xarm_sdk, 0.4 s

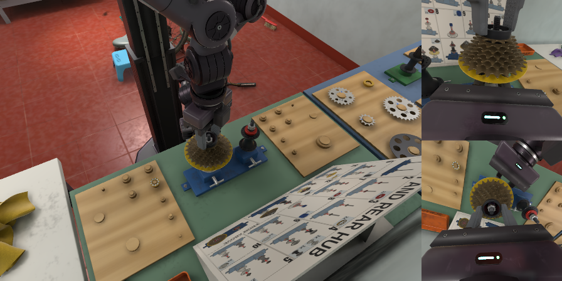R 425 -40 187, 0 0 -100, -41 91 0, 43. L 423 -40 99, 95 -25 -20, -26 -97 0, 24. Base. Camera 746 -216 653, -53 30 -80, 49 87 0
right.set_servo_cartesian([425.3, -40.3, 187.2, 179.9, 0.0, -155.8])
right.set_gripper_position(336)
left.set_servo_cartesian([422.6, -39.8, 99.2, -178.9, -78.2, -16.1])
left.set_gripper_position(182)
base.move(0.0, 0.0, 0.0)

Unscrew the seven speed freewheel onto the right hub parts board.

right.set_servo_cartesian([424.3, -40.4, 191.1, 179.9, -0.1, -129.0])
right.set_gripper_position(259)
left.set_servo_cartesian([423.1, -39.7, 99.1, -180.5, -77.9, -14.4])
left.set_gripper_position(2)
base.move(-0.2, 0.1, 0.0)
